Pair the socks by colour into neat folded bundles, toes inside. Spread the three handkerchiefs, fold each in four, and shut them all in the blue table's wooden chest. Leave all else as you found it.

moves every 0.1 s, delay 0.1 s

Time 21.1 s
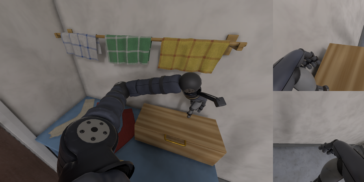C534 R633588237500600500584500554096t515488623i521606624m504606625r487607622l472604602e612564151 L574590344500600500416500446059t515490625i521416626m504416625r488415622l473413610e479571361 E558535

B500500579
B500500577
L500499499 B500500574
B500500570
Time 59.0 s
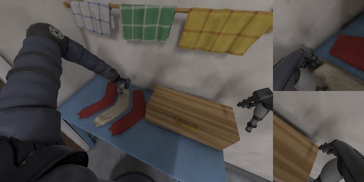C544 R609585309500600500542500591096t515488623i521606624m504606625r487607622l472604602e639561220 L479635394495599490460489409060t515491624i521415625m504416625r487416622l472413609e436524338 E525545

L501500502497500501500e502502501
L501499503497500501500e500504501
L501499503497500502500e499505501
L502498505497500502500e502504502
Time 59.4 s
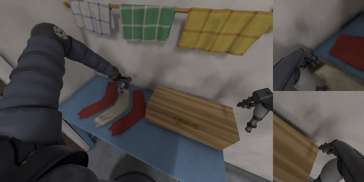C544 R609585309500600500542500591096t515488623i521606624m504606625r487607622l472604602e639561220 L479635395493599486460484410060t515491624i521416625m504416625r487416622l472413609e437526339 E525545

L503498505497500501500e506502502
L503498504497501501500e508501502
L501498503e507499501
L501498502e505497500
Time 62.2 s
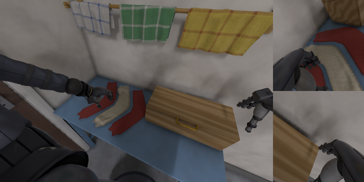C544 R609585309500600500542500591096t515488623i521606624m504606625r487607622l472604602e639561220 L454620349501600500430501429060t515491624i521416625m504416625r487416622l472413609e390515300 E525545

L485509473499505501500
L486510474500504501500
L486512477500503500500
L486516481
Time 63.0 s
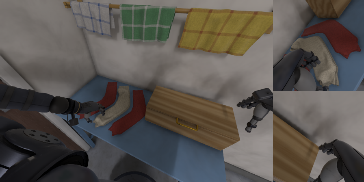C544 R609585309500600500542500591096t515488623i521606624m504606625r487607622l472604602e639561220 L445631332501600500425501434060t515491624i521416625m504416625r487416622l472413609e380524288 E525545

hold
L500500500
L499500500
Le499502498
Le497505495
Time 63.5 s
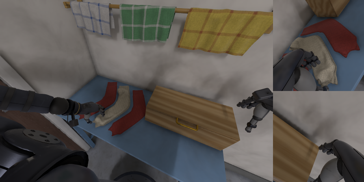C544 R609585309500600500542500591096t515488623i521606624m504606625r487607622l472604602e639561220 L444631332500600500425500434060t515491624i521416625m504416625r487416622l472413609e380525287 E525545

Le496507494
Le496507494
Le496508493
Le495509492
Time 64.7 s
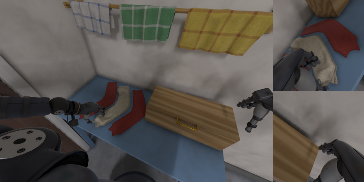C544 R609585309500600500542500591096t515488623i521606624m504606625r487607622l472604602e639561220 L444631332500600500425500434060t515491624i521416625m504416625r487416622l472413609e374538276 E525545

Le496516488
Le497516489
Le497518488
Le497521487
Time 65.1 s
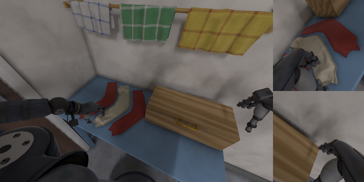C544 R609585309500600500542500591096t515488623i521606624m504606625r487607622l472604602e639561220 L444631332500600500425500434060t515491624i521416625m504416625r487416622l472413609e373546271 E525545

Re500499500 Le498522487
Le500525486
Le501527485
Le502527485
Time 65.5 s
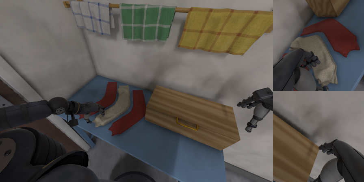C544 R609585309500600500542500591096t515488623i521606624m504606625r487607622l472604602e639561220 L444631332500600500425500434060t515491624i521416625m504416625r487416622l472413609e372556264 E525545

Le503520491
hold
hold
L500502500
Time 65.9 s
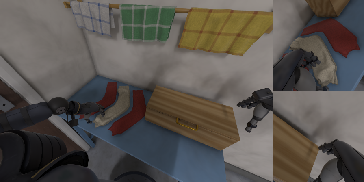C544 R609585309500600500542500591096t515488623i521606624m504606625r487607622l472604602e639561220 L444631332500600500425500434060t515491624i521416625m504416625r487416622l472413609e373562262 E525545

L500505500500501500500e499494505
L500508500e499491509
L501509500e499493508
L501510500e500493510
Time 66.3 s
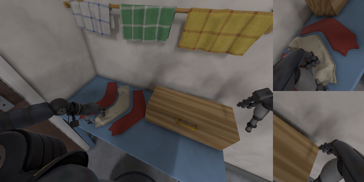C544 R609585309500600500542500591096t515488623i521606624m504606625r487607622l472604602e639561220 L444634332500600500425500434060t515491624i521416625m504416625r487416622l472413609e373559264 E525545

L501509500e500493510
L501508499e500495508
L500506500e500496506
L500503500
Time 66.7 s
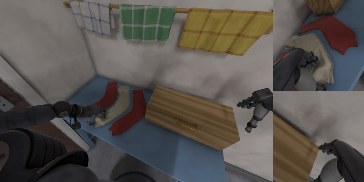C544 R609585309500600500542500591096t515488623i521606624m504606625r487607622l472604602e639561220 L445638332500600500424500434060t515491624i521416625m504416625r487416622l472413609e373557268 E525545

hold
hold
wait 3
L500501500
L500502500
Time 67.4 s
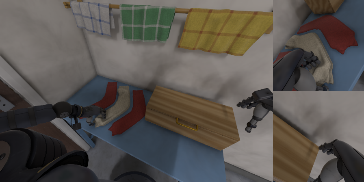C544 R609585309500600500542500591096t515488623i521606624m504606625r487607622l472604602e639561220 L445638332500600500425500434060t515491624i521416625m504416625r487416622l472413609e373557268 E525545

L500503500
L500503500
L500503500
Li500499500
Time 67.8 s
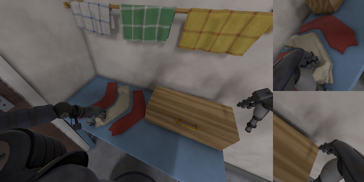C544 R609585309500600500542500591096t515488623i521606624m504606625r487607622l472604602e639561220 L445639332501600500425501434059t515491624i521417625m504416625r487416622l472413609e373557269 E525545

L499503500m500499501
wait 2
Lt500494501i500505501m500504501r500505500l500505500
Lt500494500m500505500
Li500505500r500505500l500505500
L499504499t500496500i500505500m500505500r500505500l500505500
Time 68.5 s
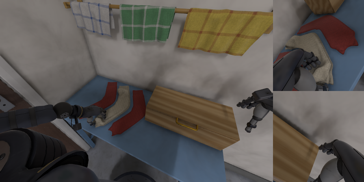C544 R609585309500600500542500591096t515488623i521606624m504606625r487607622l472604602e639561220 L445639333501600501424501434052t515486624i521419626m504419625r487420622l472418609e372557269 E525545

Lt500496500i500505499m500505500r500505500l500505500
Li500505500r500505500l500505500
Lt500496500i500505500m500504500r500505500l500505500
Lt500496500i500505500m500504500r500505500l500505500
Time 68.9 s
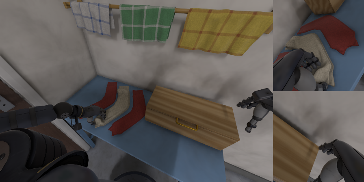C544 R609585309500600500542500591096t515488623i521606624m504606625r487607622l472604602e639561220 L445639333501600501425501434043t515482624i521423625m504424625r487426622l472424609e372557269 E525545

Lt500496500i500505500m500504500r500505500l500505500
L498505499t500496500i500505500m500504501r500505500l500505500
Lt500496500i500505500m500504501r500505500l500505500
Lt500496500i500505500m500504500r500505500l500505500
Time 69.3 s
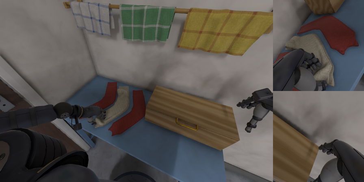C544 R609585309500600500542500591096t515488623i521606624m504606625r487607622l472604602e639561220 L445639333501600501425502434035t515477624i521427626m504427625r487432622l472430609e372557270 E525545

L497504498t500496500i500506500m500505500r500505500l500505500
Lt500496500i500506500m500505500r500505500l500505500
Lt499496500i500506500m500504500r500506500l500505500
Lt499496500i500506500m500505500r500506500l500505500
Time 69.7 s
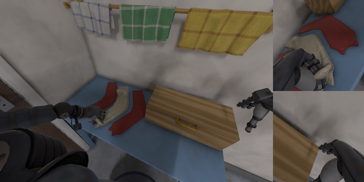C544 R609585309500600500542500591096t515488623i521606624m504606625r487607622l472604602e639561220 L445639333501600501425502434025t516473624i521432626m504433625r487438622l472437609e372557269 E525545

Lt500495500i500506500m500504500r500506500l501505500
Lt500495500i500507500m500504501r500506500l501506500
Lt500495500i500507499m500504500r500506500l500505500
Lt500495500i500507499m500505500r500506500l500505500
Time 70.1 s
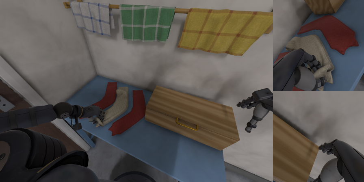C544 R609585309500600500542500591096t515488623i521606624m504606625r487607622l472604602e638561220 L445639333501600501425501434016t515468624i521437626m504437625r487445622l473442609e372557269 E525545

Lt500495500i500507500m500505500r500506500l500505500
Lt500495500i500505500m500504500l500505500
Lt500494500i500501500m500504501
Lt500493499m500505500
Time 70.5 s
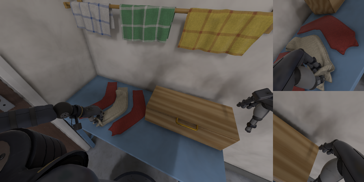C544 R609585309500600500542500591096t515488623i521606624m504606625r487607622l472604602e638561220 L445639333501600501425501434005t515463625i521444626m504443625r487452622l472450609e372557269 E525545

Lt500492499m500505500
L498504499t500492499m500506499
Lt501486495i500508497m500503498r500498500l500498500
Lt503473488i499516494m501507496r500499500l500499500
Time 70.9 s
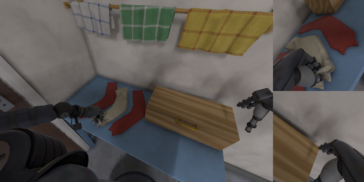C544 R609585309500600500542500591096t515488623i521606624m504606625r487607622l472604602e639561220 L445639333501600501424501434001t515461626i521443626m504446626r487453622l472451609e372557269 E525545

Lt505461478i498522490m501511494
Lt505462479
hold
Li495520491
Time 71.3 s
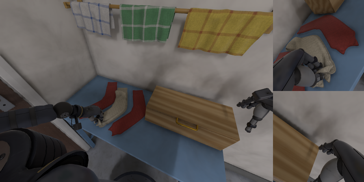C544 R609585309500600500542500591096t515488623i521606624m504606625r487607622l472604602e639561220 L445639333501600501425501434000t516459625i525445626m504445625r487452622l472450609e373557269 E525545

hold
hold
Li498521491
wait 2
L498505500
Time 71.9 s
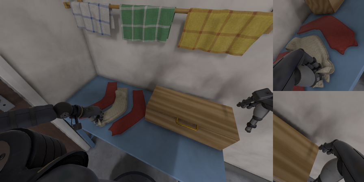C544 R609585309500600500542500591096t515488623i521606624m504606625r487607622l472604602e639561220 L445639333501600501424501434000t514459625i521444626m504446625r487452622l472450609e372557270 E525545

Li499521490
L498504500
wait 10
L500497501499500501500
L501493502498500502500e500494506
L503490503498500503500e501493510
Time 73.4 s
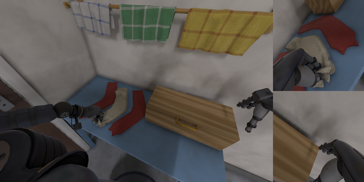C544 R609585309500600500542500591096t515488623i521606624m504606625r487607622l472604602e639561220 L445638333500600500425500434000t515459625i522444626m504446625r487452622l472450609e373555270 E525545

L504488504498499504500e501495510
L504487505497498504500e502498511
L505487505496498504500e502500512
L506487506496498504500
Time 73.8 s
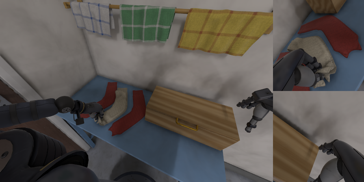C544 R609585309500600500542500591096t515488623i521606624m504606625r487607622l472604602e639561220 L447633334494600495426492433000t515459625i522444626m504446625r487452622l472450609e373554275 E525545

L507486507497497504500
L508486508496496504500
L509488509496495504500
L509490509496495505500
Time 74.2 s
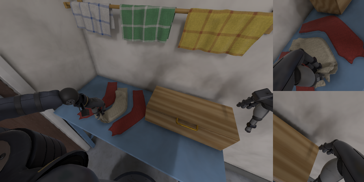C544 R609585309500600500542500591096t515488623i521606624m504606625r487607622l472604602e639561220 L450627337489599489430484430000t514459625i522445626m504446625r487452622l472450609e375554283 E525545

L508492509495495505500
L508495510495495505500
L509497510495496505500
L509499511494495505500
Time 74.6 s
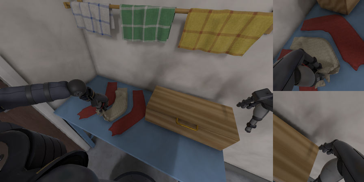C544 R609585309500600500542500591096t515488623i521606624m504606625r487607622l472604602e639561220 L453623341483596480438474426000t514459625i522445626m504446625r487452622l472450609e379552295 E525545

L510500512493494505500
L510500512493494505500
L509501513493494506500
L509501513493495506500
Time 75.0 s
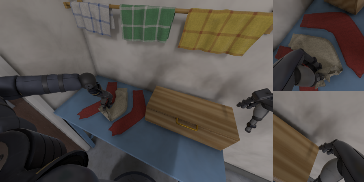C544 R609585309500600500542500591096t515488623i521606624m504606625r487607622l472604602e639561220 L457623346477592468447461425000t514459625i522445626m504446625r487452622l472450609e387549309 E525545

L509501512493495505500
L508501511493495505500
L507502510493496505500
L506506510493497504500
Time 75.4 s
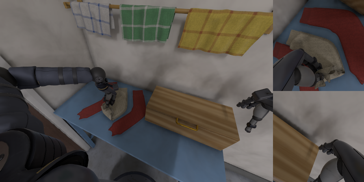C544 R609585309500600500542500591096t515488623i521606624m504606625r487607622l472604602e639561220 L461624351473586456456449426000t514459625i522445626m504446625r487452622l472450609e395547319 E525545

L506509510494497504500
L506512509494497504500
L505514507494497503500e519499515
L504512506495498502500
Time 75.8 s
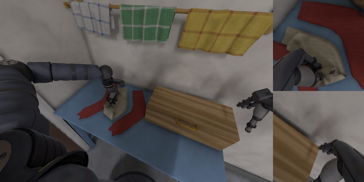C544 R609585309500600500542500591096t515488623i521606624m504606625r487607622l472604602e639561220 L463628355470579446463439430000t514459625i522445625m504446625r487452622l472450609e404547326 E525545

L503508504497499502500
L501505501
hold
L500500500
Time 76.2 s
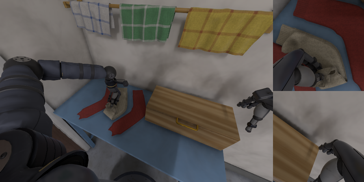C544 R609585309500600500542500591096t515488623i521606624m504606625r487607622l472604602e639561220 L464631356469576443465435432000t514459625i522445625m504446625r487452622l472450609e406547329 E525545

hold
hold
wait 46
L501500501498500501500
L503501502497501501500
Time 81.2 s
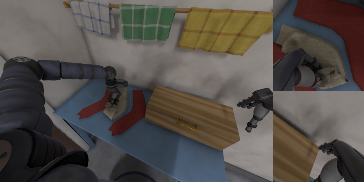C544 R609585309500600500542500591096t515488623i521606624m504606625r487607622l472604602e639561220 L464631356469575442466434433000t514459625i522445625m504446625r487452622l472450609e407547329 E525545

L505502504496502502500
L506502505495502503500
L507502506494502503500
L507502506494502503500
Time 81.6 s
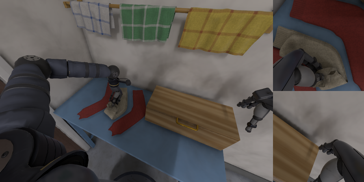C544 R609585309500600500542500591096t515488623i521606624m504606625r487607622l472604602e639561220 L466631358465570437466428439000t514459625i522445625m504446625r487452622l472450609e414548333 E525545

L507503505495503503500
L507503505495503503500
L506502504495502502500
L504501503497501502500
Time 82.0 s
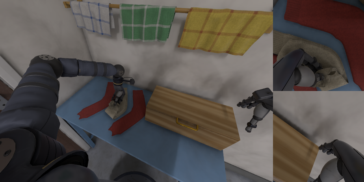C544 R609585309500600500542500591096t515488623i521606624m504606625r487607622l472604602e639561220 L469632360460563433467422447000t514459625i522445625m504446625r487452622l472450609e421549337 E525545

hold
L501500500
hold
hold
L500499501499500500500t506463480i497519491m500510495
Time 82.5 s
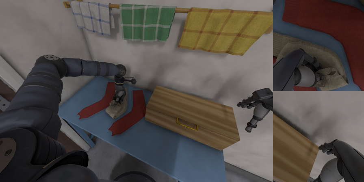C544 R609585309500600500542500591096t515488623i521606624m504606625r487607622l472604602e639561220 L470632361459562433468421447000t514459625i522445625m504446625r487452622l472450609e423550338 E525545

Lt504476488i498511495m500503497r500494500l499494501
L501499502500501500500t501502498i498494500m500490500r500485501l498486501
L501498503t500520500i498484500m501485500r499477500l500476500
L501497503t501525500i498482500m501485500r501483500l501482499
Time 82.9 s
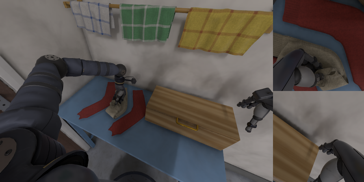C544 R609585309500600500542500591096t515488623i521606624m504606625r487607622l472604602e639561220 L470632361458561433467421448002t514459623i522442625m504440625r487442623l471440610e424550338 E525545

L502498502i499484500m500487501r501492499
L502498502t500508500i499493500m500493500r501494499l501495499
L501498503i500499500
L501498503
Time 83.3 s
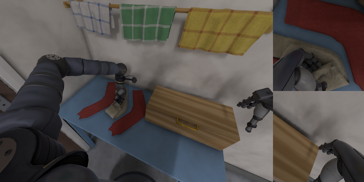C544 R609585309500600500542500591096t515488623i521606624m504606625r487607622l472604602e639561220 L471631363458561433467421448041t515482624i521425625m504426625r488427622l472424609e424550338 E525545

L502499503t500499500
L502499502
L501499501
hold
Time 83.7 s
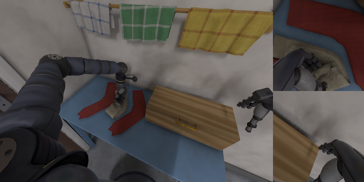C544 R609585309500600500542500591096t515488623i521606624m504606625r487607622l472604602e639561220 L471630364458561433467421448040t515481624i521426625m504425625r488425621l472423609e425550339 E525545

hold
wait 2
L499495499502500498500t500492500i500508500m500508500r500508500l500509500
L499490498505500496500t500488500i500512500m500511500r500512500l500512500
L498487495508500495500t500489500m500511500r500511500
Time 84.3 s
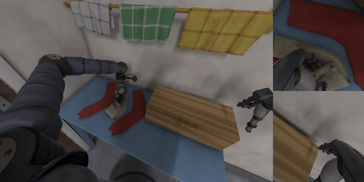C544 R609585309500600500542500591096t515488623i521606624m504606625r487607622l472604602e639561220 L471629364459564435466423446032t515477624i521430625m504429625r488429621l472428609e422548337 E525545

L496486492510500494500t501493499i500504499m500501500r500505500
L495491489511499493500t500499500i500502500m500502500r500502500
L494496486512499492500t500495498i500504499r500505500l500505500e468495481
L492499483512500492500t501484494i500510497m500506498e468498479
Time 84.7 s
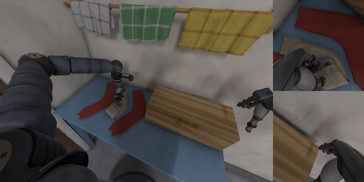C544 R609585309500600500542500591096t515488623i521606624m504606625r487607622l472604602e639561220 L470625360466577446459436435017t515468624i521438625m504436625r488437621l472435609e409545330 E525545

L490501480511500493500t500498500i500501500m500501500r500503500l500503500e469501477
L490502480510500493500t501493498i500503499m500502499r500497500l500497500
L491503482510500493500t499507503i500496502m500499501
L493507484509500494500t499507502i500496501
